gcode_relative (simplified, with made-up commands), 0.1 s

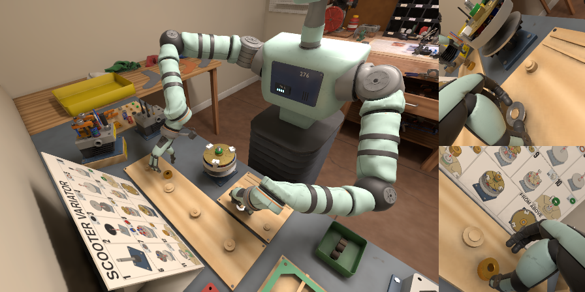R 567 -209 62, 0 0 -100, 100 -9 0, 45, tips 13 10 105, 20 69 106, 5 68 106. L 485 81 6, 0 0 -100, 0 100 0, 16, tips 14 -19 91, 14 -57 91, 5 -37 55. Base. Camera 770 292 580, -52 -54 -66, -70 71 -4

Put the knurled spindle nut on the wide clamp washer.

T1 G91 G1 X0.0 Y0.0 Z0.0 A0.0 B0.0 C0.0 S45.8
T2 G91 G1 X0.4 Y0.1 Z4.6 A0.0 B0.0 C0.0 S12.1
